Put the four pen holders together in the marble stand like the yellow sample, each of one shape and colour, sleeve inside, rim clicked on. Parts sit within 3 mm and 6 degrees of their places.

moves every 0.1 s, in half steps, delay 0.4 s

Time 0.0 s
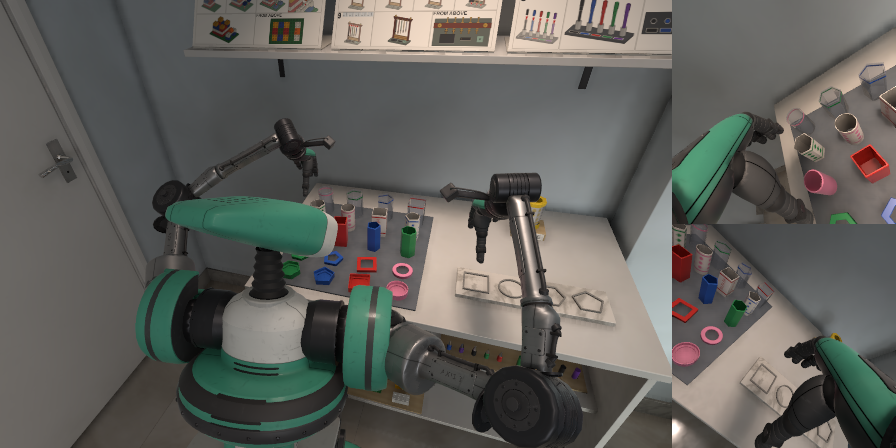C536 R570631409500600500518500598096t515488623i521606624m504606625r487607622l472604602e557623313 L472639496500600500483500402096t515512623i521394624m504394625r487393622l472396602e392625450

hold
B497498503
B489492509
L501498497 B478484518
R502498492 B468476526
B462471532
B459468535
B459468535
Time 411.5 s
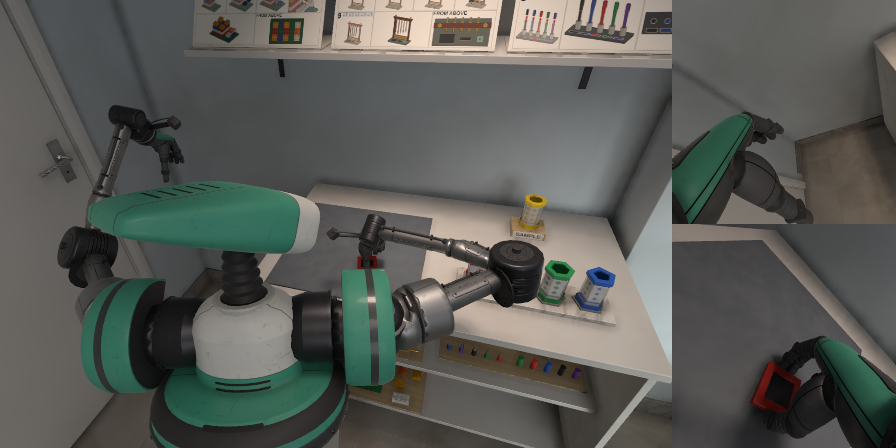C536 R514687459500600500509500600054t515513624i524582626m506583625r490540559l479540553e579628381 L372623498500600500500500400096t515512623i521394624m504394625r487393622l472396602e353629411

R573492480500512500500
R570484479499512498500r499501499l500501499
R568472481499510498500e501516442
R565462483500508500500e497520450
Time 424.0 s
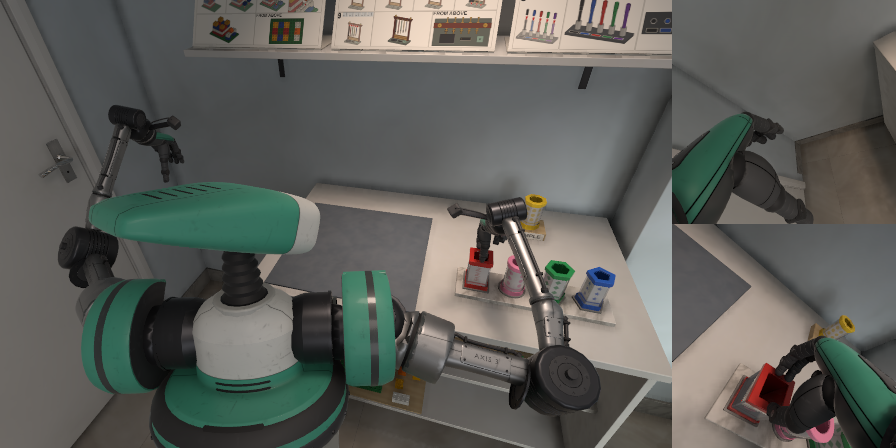C536 R587662436500600500533500595036t515521624i524572626m507572625r490540566l479539559e579642333 L372623497500600500500500400096t515512623i521394624m504394625r487393622l472396602e353629411

Rt500502500i500499500m500499500
Rt500505500i500497500m500497500r500500499l500500499
Rt500502501m500496501r500500501l500500501
Rt500503500i500496500m500496500
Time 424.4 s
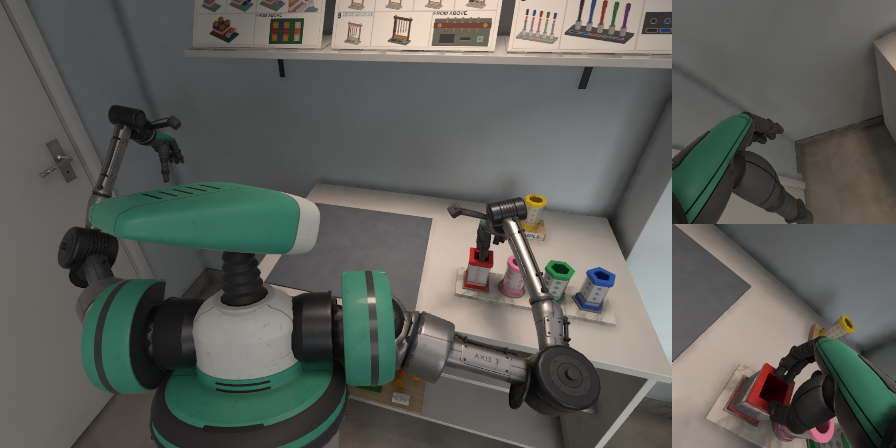C536 R587662436500600500533500595027t515526623i524567625m506568624r490540565l478539558e579642333 L372623497500600500500500400096t515512623i521394624m504394625r487393622l472396602e353629411

Rt500502501i500497501m500496501
Rt500504500i500497501m500495500
Ri500496500m500495500
Rt500504500i500494500m500494500
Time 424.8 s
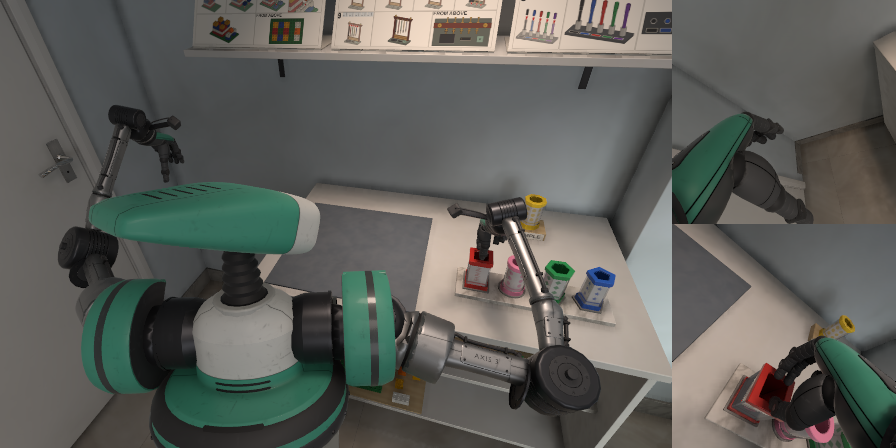C536 R587662436500600500533500595021t515528624i524565625m506565625r490540565l479539559e579642333 L372623497500600500500500400096t515512623i521394624m504394625r487393622l472396602e353629411

Rt500504500i500494500m500495500
Rt500504500i500495500m500495500
Rt500504500i500494500m500494500
Rt499504500i500494500m500495500
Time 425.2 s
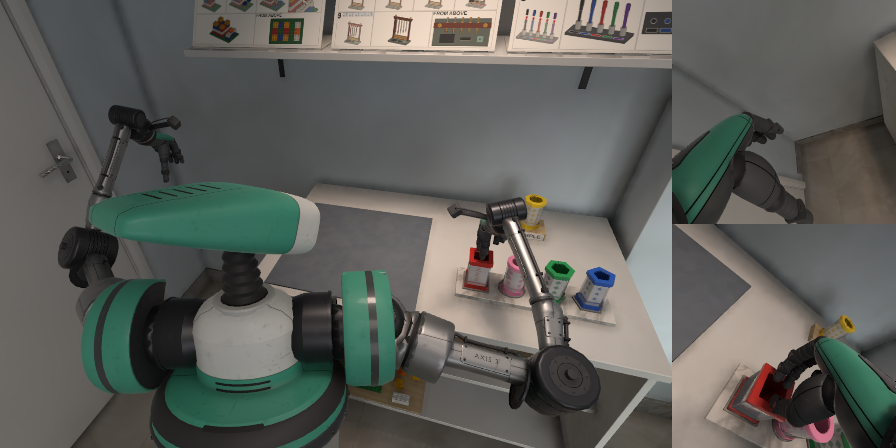C536 R587662436500600500533500595013t515532624i524561626m506560625r490540566l479539560e579642333 L372623497500600500500500400096t515512623i521394624m504394625r487393622l472396602e353629411

Rt499504500
Rt500504500
Rt500505500
Rt500503499i499498499m500498499r500500499
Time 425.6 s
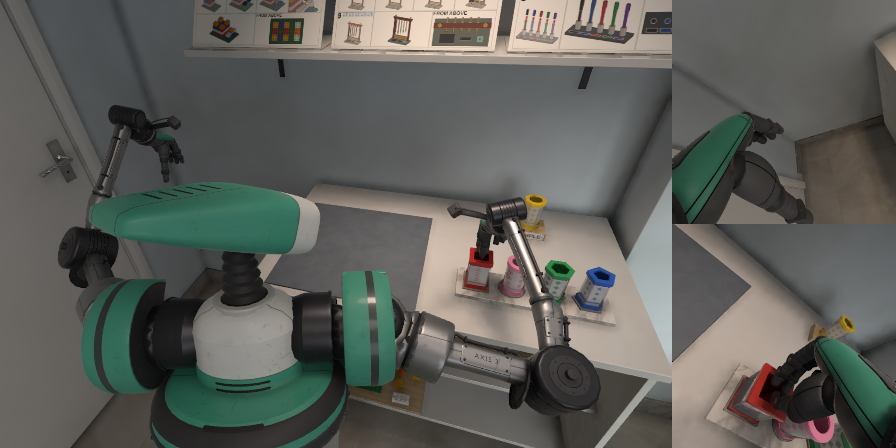C536 R587662436500600500533500595002t516536624i524554626m506553626r490540566l479539560e579642333 L372623497500600500500500400096t515512623i521394624m504394625r487393622l472396602e353629411

Rt501509496i499495497m500495497r500500497l500500498
Rt501513495i498493497m500493496
Rt501508497i499496498m500496498r500500497l501500497
R500500500t500502500i499499500m500499500r500500497l501501497
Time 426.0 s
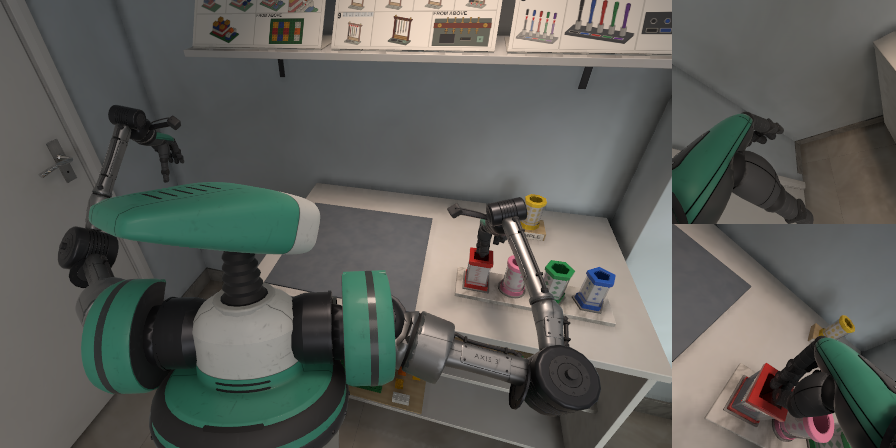C536 R587662436500600500533500595000t515540625i524551626m506551626r490540566l479539560e579642333 L372623497500600500500500400096t515512623i521394624m504394625r487393622l472396602e353629411

R499506498r500500497
R500512497l500500498
R500516497i500498499r500501498l500500499
R499518498
R499520498r500501500
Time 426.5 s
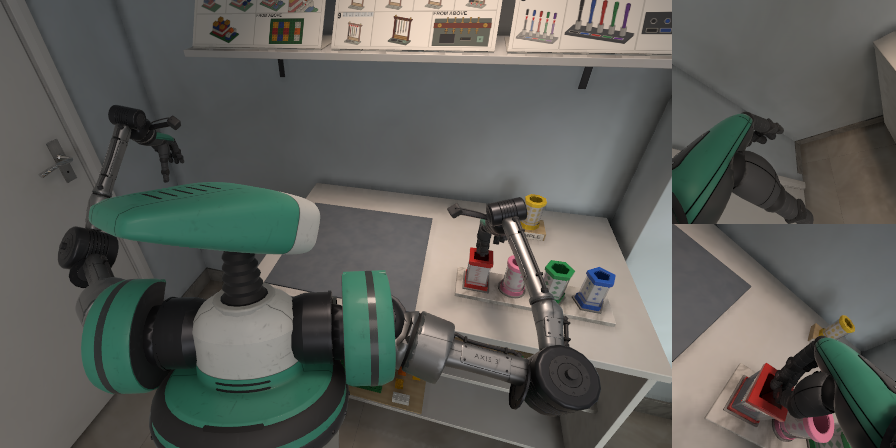C536 R587662436500600500533500595000t515542624i523550625m507550625r490540563l479540557e579642333 L372623497500600500500500400096t515512623i521394624m504394625r487393622l472396602e353629411

R499520498
R500522497t501505498i499497499m499497498e496508495
R500528497t501510496i498494498m499496498r500501499e496510495
R503530498t501511495i498492497m499495497r500501498l500501498
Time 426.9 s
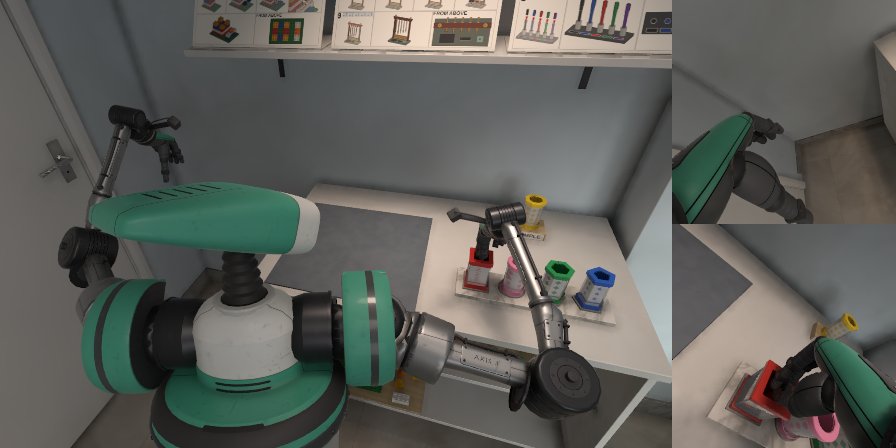C536 R587665435500600500533500595000t515541624i524550625m507550625r490541560l479540555e579643332 L372623497500600500500500400096t515512623i521394624m504394625r487393622l472396602e353629411

R503532498m500497498r500501497
R502532496t500508497l500501498
R502532496r500501498l500501498
R502534496
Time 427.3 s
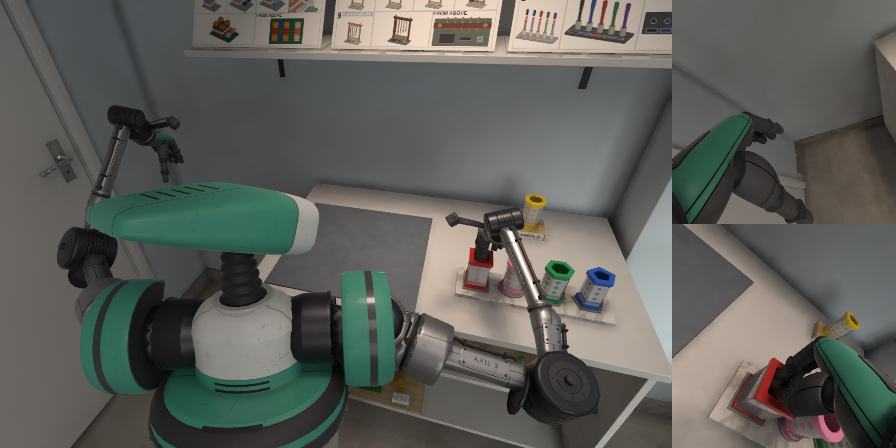C536 R586668435501600501533499595000t516545623i524552626m506547624r490541560l479540555e578644331 L372623497500600500500500400096t515512623i521394624m504394625r487393622l472396602e353629411

R503536498
Rt500501499i497492497m501505503
Rt500499500i497493497m501507504
Rr500500501l501499501
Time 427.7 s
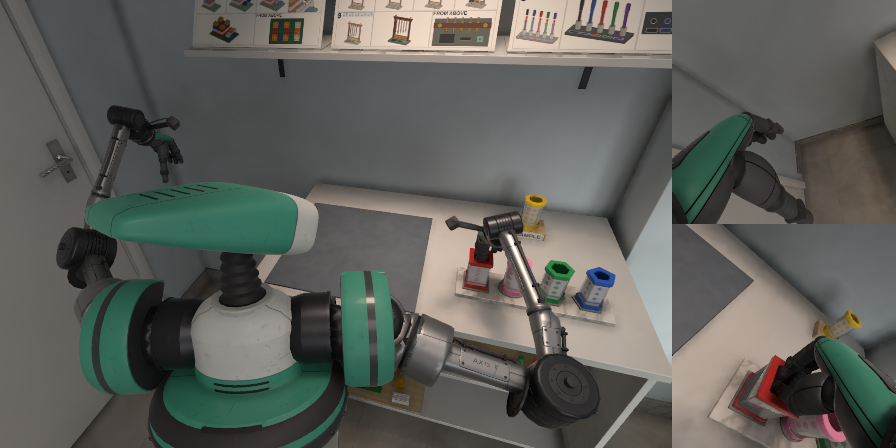C536 R587669435501600502533498594000t517548622i525552626m505542621r490542557l478541552e578644330 L372623497500600500500500400096t515512623i521394624m504394625r487393622l472396602e353629411

hold
hold
R502528496
hold
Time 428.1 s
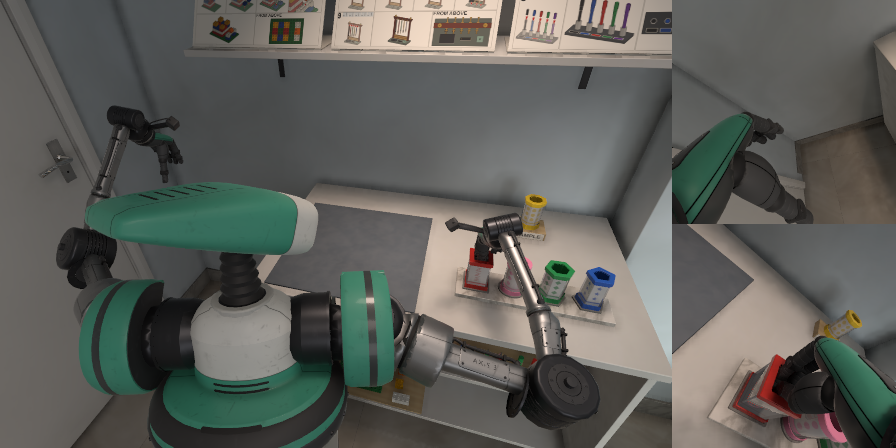C536 R587670435501600502533498594000t516551621i526553626m505539619r490543557l478542551e578644330 L372623497500600500500500400096t515512623i521394624m504394625r487393622l472396602e353629411

R502528496t500499500m501507504
R502532496
R502536496t501502499i496487496m501504503r499500499l500500499
R504540495
R504542495
Rt500502499m501504503r500501499l500501499
hold
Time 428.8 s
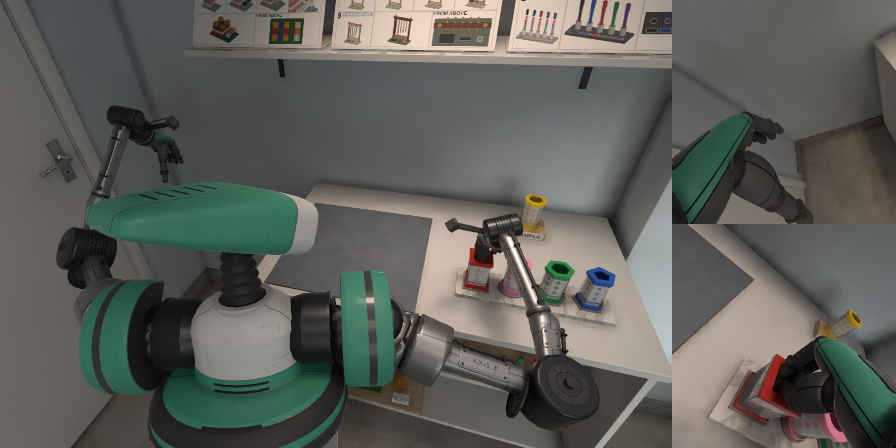C536 R587670435501600502533498594000t516553620i525553626m505538619r490543558l479541552e578644330 L372623497500600500500500400096t515512623i521394624m504394625r487393622l472396602e353629411

hold
hold
hold
hold
